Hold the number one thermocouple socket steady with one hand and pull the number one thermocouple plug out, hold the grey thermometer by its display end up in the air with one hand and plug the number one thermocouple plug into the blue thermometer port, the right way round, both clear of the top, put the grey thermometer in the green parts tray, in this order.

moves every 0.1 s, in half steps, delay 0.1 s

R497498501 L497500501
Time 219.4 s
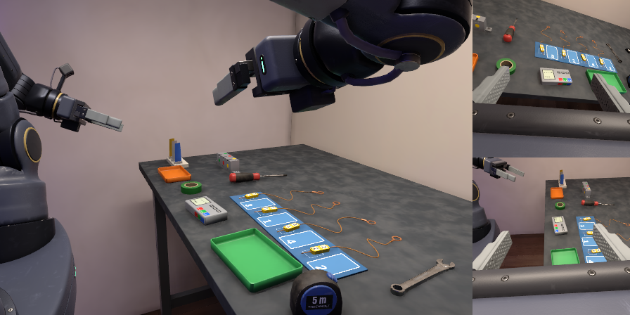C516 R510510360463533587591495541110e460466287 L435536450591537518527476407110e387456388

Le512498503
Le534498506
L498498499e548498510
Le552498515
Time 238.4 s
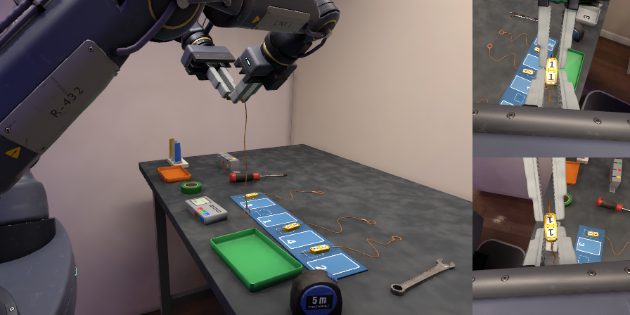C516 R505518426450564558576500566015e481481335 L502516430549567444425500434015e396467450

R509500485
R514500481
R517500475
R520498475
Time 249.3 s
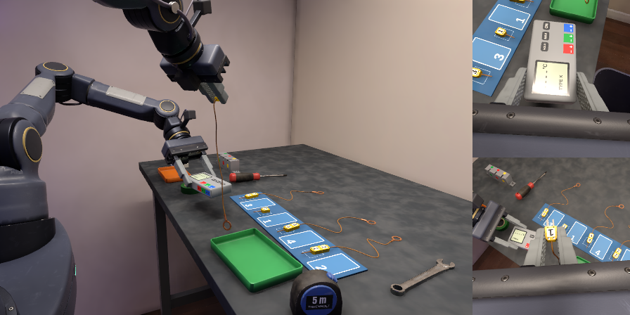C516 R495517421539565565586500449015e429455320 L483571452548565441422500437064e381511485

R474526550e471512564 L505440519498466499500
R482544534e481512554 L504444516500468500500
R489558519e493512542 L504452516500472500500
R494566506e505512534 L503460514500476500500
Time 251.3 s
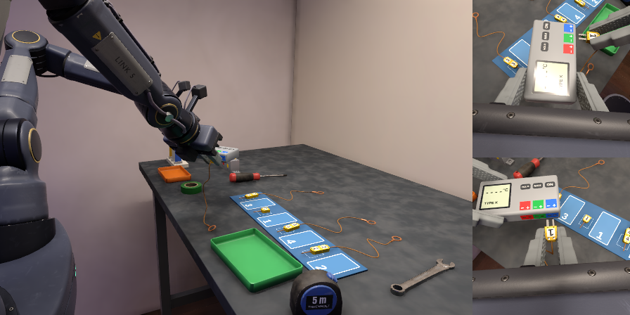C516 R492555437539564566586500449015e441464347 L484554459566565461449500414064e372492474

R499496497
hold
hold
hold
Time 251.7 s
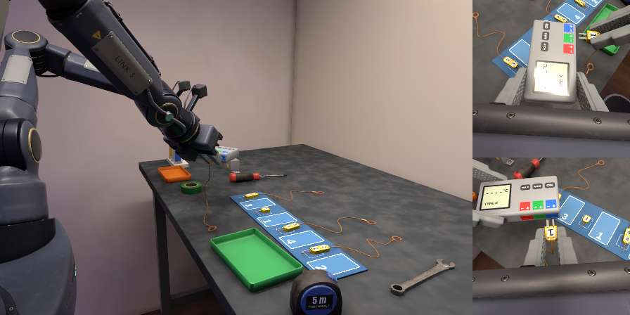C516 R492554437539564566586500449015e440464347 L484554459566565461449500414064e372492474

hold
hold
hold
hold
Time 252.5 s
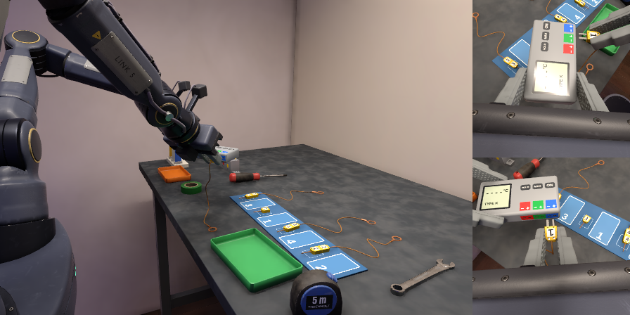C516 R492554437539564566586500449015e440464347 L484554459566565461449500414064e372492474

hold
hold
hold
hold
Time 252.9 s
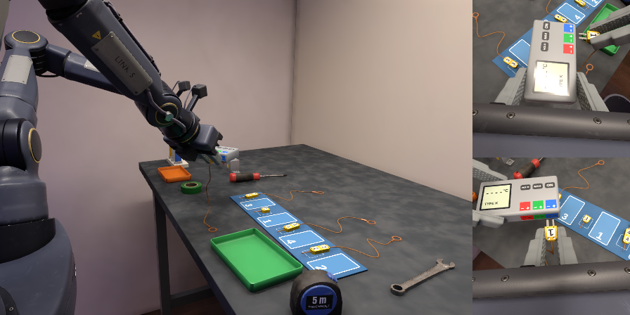C516 R492554437539564566586500449015e440464347 L484554459566565461449500414064e372492474

R503500499503500499500
R506502501
R508502502
hold
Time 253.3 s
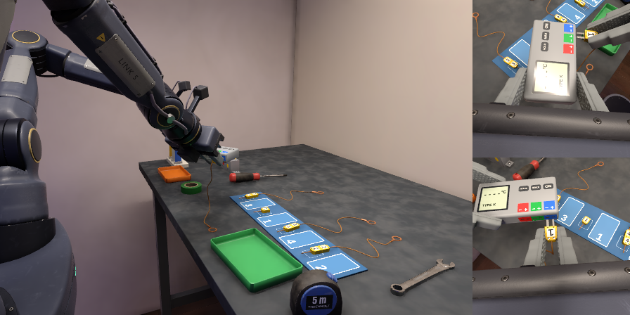C516 R493555437539564566586500449015e442465347 L484554459566565461449500414064e372492474

R500498500
R500498500 L498496496
R502498501 L498496496500502500500
R502498501
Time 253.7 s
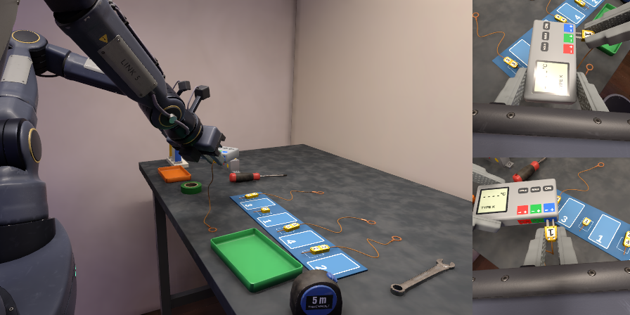C516 R493555438539564566586500449015e443465347 L484554459566565461449500414064e371492474

R502498501 L497498493
R503498502 L498498492498504499500
hold
L497496493
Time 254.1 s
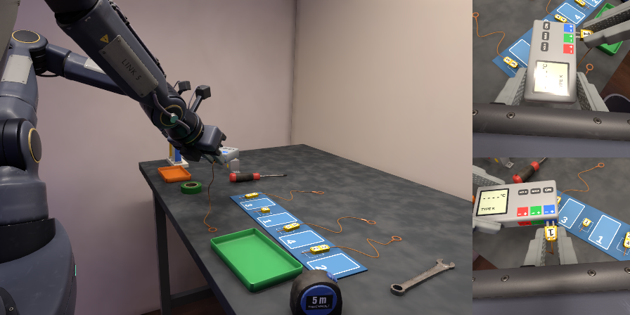C516 R494555438539564566586500449015e443465348 L484554459566565461449500414064e372492474

hold
hold
R502500504 L496498491
R504500505 L496498491498506499500
R503498507503500499500 L496496488497508501500
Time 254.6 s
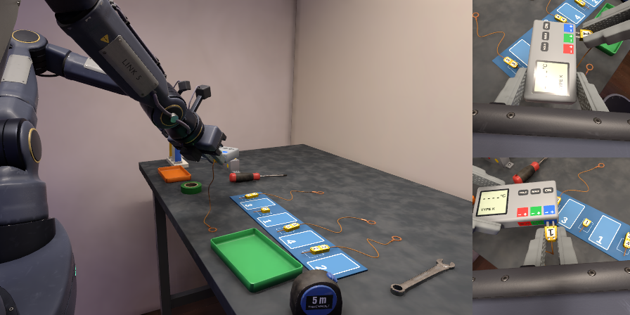C516 R494555439539564566586500449015e443465348 L484554459566565462449501414064e372492474

R504498505 L495496485497510501500
R506498506 L494496482
R505498508 L494496482498512499500
R505498508 L493496481
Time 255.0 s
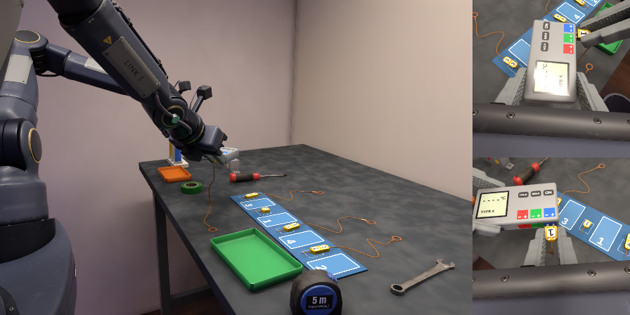C516 R494555439539563567586501449015e444466348 L484554458565565461449500414064e372492474

R505498510 L492498479496514500500
R507498511
R505498510
R506498509 L492496479497514501500
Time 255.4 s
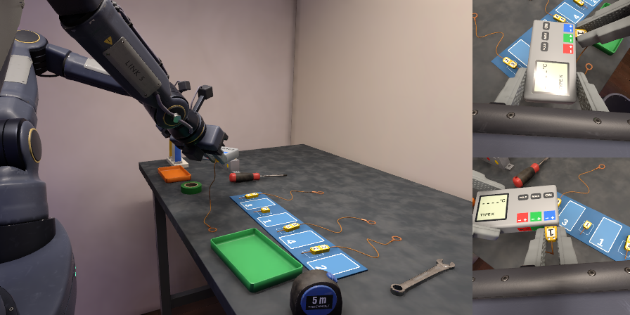C516 R495555440539564567586501449015e443466349 L484554458565565461448501414064e372492474

R505498508 L494496480
R504498505 L494498482497512501500
R501498503 L496498488496508500500e500518512
R500498500 L498498496498502499500e497514510
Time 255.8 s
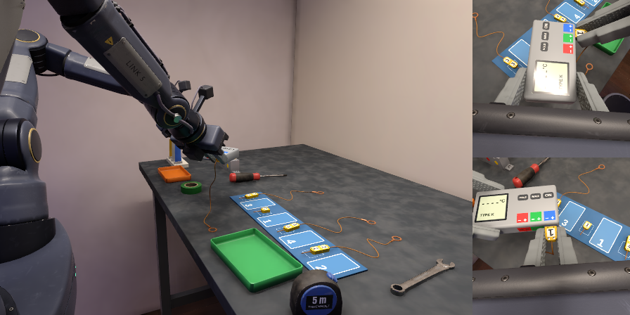C516 R495555440539564567586501449015e443466349 L484554458565565461448501414064e372492474

R498498499500500500500 L499496502498498499500
hold
hold
L500498500501498498500
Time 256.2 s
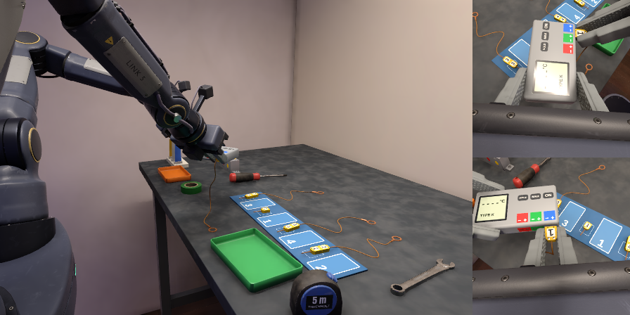C516 R495555440539563567586501449015e443466349 L484554459565565461449500414064e371493474

hold
L500496500
L500496500
hold
R498498496500500500525 L499498497500500500500
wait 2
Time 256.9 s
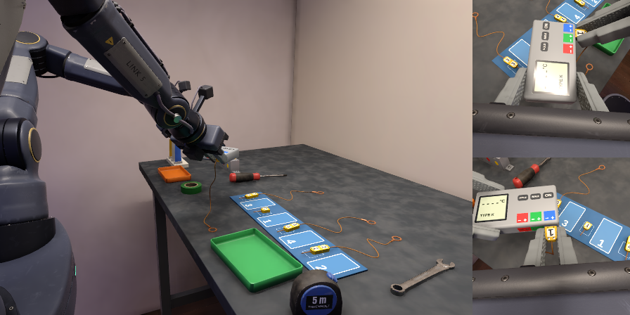C516 R495555440539563567586501449015e444466349 L484554459565565461449500414064e371493474

hold
R499498497
hold
hold
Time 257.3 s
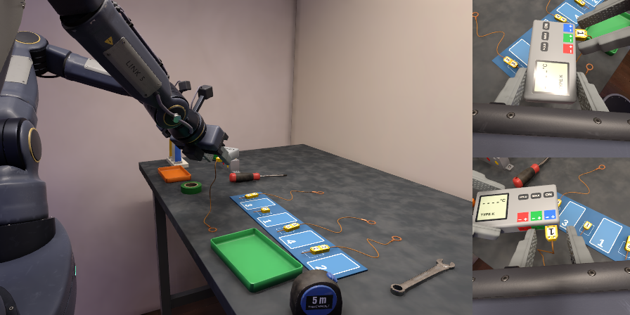C516 R495555440539563567586501449040e443466349 L484554459565565461449500414064e371493474

hold
R490478482 L501504482498504499500
R483460462 L506512464498506499500
R492456437500494500500 L509522442501510498500
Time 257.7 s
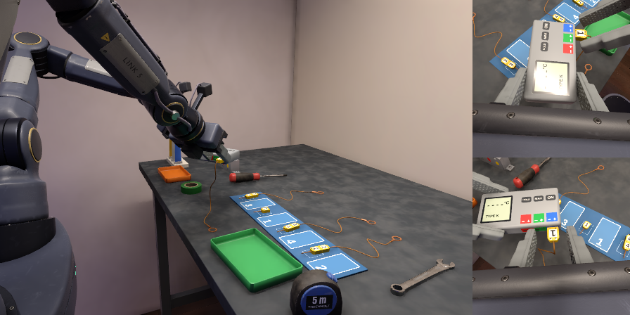C516 R494552438539563567586501449040e442465348 L485556457565565459447499415064e372493475

R510468417500488500500 L511530432503512499500
R525482408500482500500 L516536423500514500500
R531490407500480500500 L515538418500514500500e547520519
R535492407498480499500 L517538414500516500500
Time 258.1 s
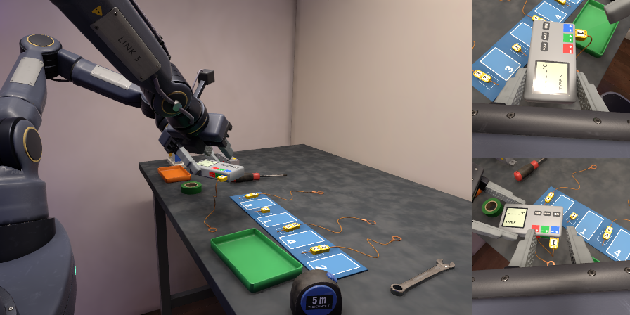C516 R496546421533563570591500457040e449460328 L488563442561565454440500420064e379494477

R535492407498478499500e546516390 L520536414500516500500
R534492406499478502500e531518399 L526532415500516500500
R537492401500478500500e517516407 L534530413500518500500
R539492397500476500500 L540528412500518500500
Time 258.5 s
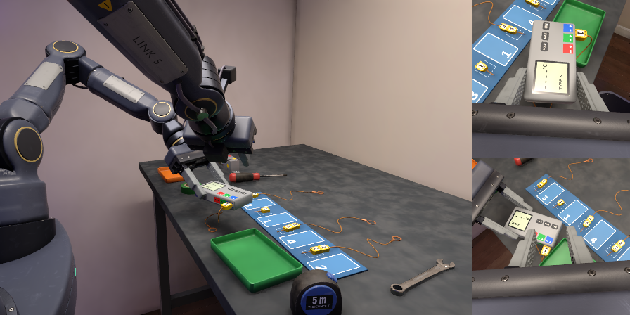C516 R504545401522564574596500472040e459463304 L493571424555565447431500428064e393498480

R540494396500476500500 L545526415500518500500
R537496401500478500500 L544520424498516499500
R534496406499480502500 L540516433498516499500
R530496415499482502500 L535512442501514498500
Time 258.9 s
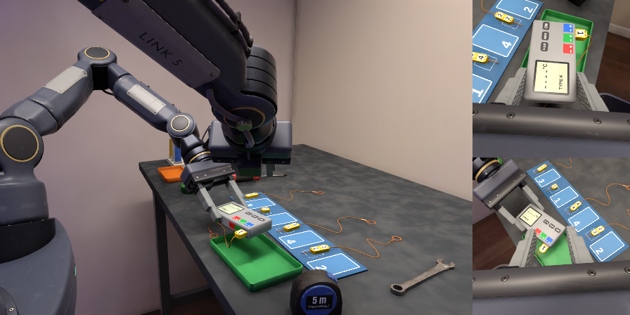C516 R512544380509564577599500489040e459465290 L503576406547565440422499438064e413502478

R527496428498484499500 L529510452501510498500e556518485
R523496439498486499500 L524508461500508500500e545520488
R518498450500488500500 L519506469500506500500
R510498468 L510502480
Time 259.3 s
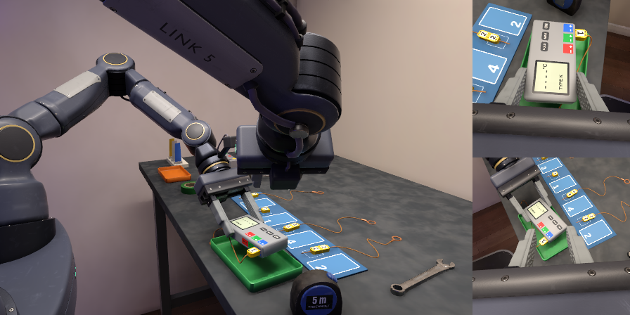C516 R517543366500564577600499500040e458466286 L509579397543565437417500444064e426506475

R503498488 L502500492
hold
hold
hold
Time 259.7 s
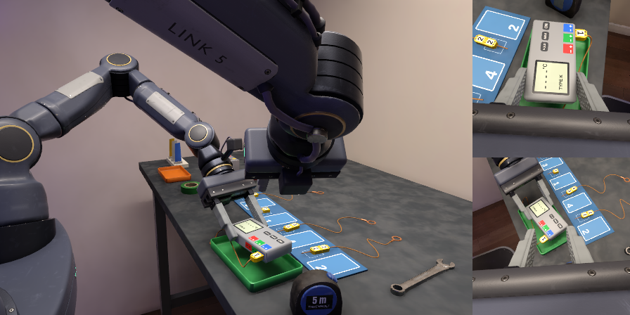C516 R518543363499564577600500502040e459466285 L510580395542565437417500444064e429506474

L498498499498502499500
hold
R497500501
R497500501
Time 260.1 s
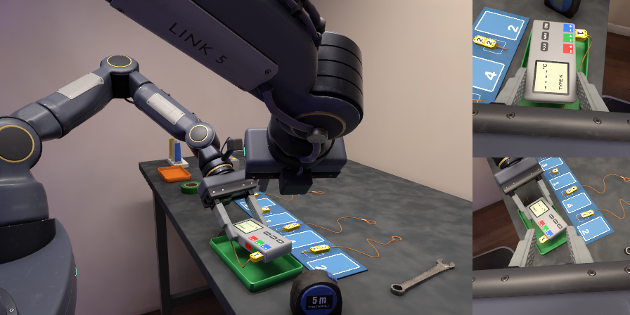C516 R518543363499564577600500502040e459466285 L510580395542565436416500445064e429507474

hold
R497498501
hold
hold
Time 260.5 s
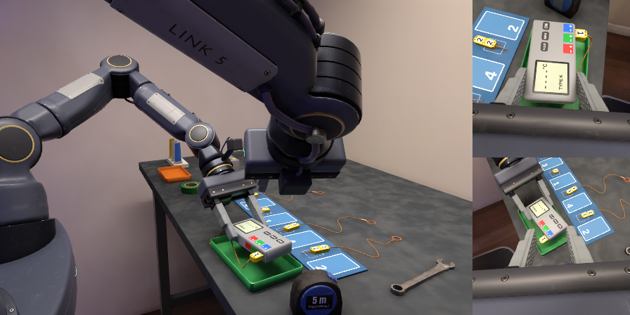C516 R518543363499564577600500502040e459466285 L510580395542565436416500445064e429507474

L497506501500498500500
L496516500
L496524500
L497526501
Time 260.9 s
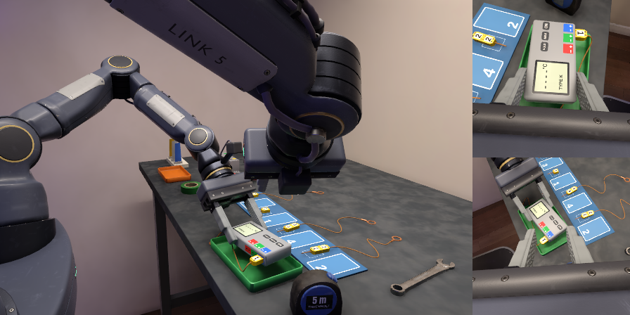C516 R518543363499564577600500502040e459466285 L510582395542565437417500444064e429508474

L497522501
L498516499
L498510499
L498508499500500500510
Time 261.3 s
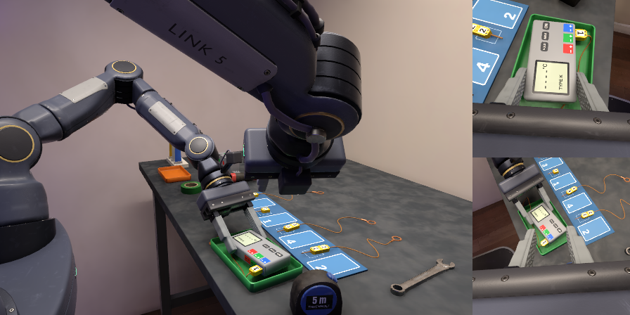C516 R518543363499564577600500502040e459466285 L510587395542565437417500444064e431511475

L498504499500500500508
hold
hold
hold
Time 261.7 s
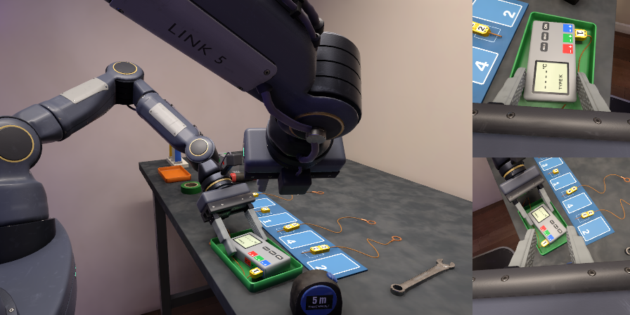C516 R518543363499564577600500502040e459466285 L510588395542565437417500444072e431511475

hold
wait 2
L498476499
L497452501
L493428508e469462500
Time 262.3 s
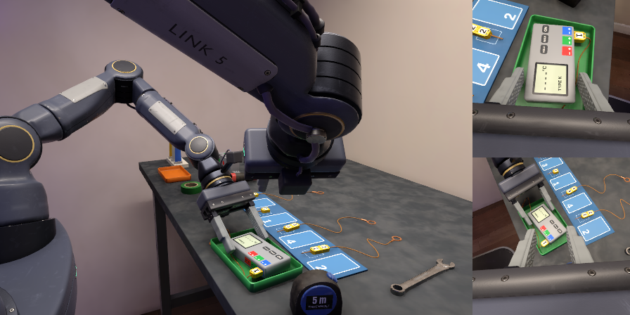C516 R518543363499564577600500502040e459466285 L510585395542565437417500444072e431510475

L487420518e457462505
L478418529e446462507
L475426534e441468509
L475436534e446474507
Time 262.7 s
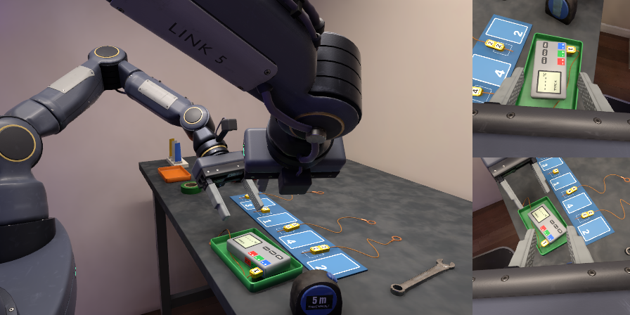C516 R518543363499564577600500502040e459466285 L507568400542565437417500444072e422502475

L478446529e455480505
L483454525e463484503
L487466518e473490502
L492480509
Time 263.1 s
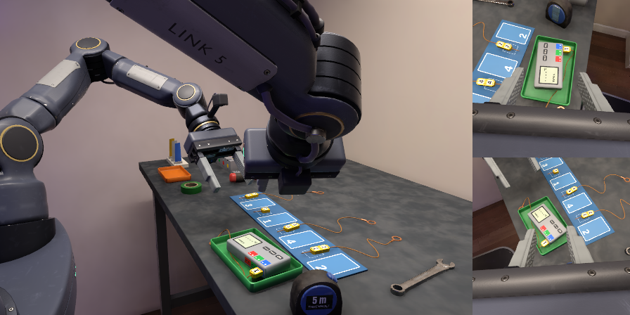C516 R518543363499564577600500502040e459466285 L503558406542565437417500444072e411496476

hold
hold
hold
L498498499
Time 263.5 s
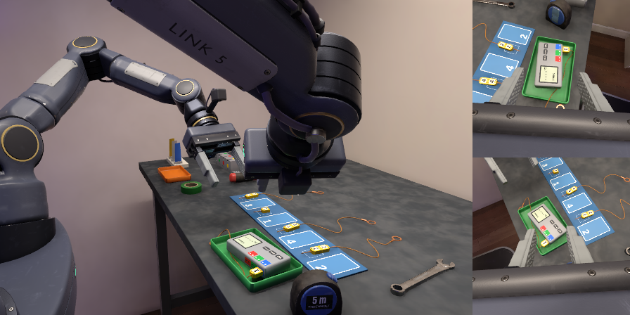C516 R518543363499564577600500502040e459466285 L502556407542565437417500444072e410496476

hold
hold
hold
hold
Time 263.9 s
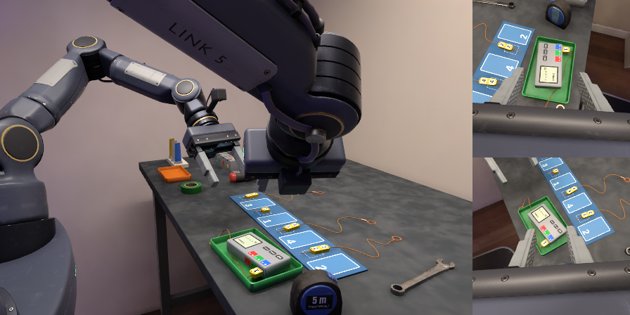C516 R518543363499564577600500502040e459466285 L502556407542565437417500444072e410496476

done
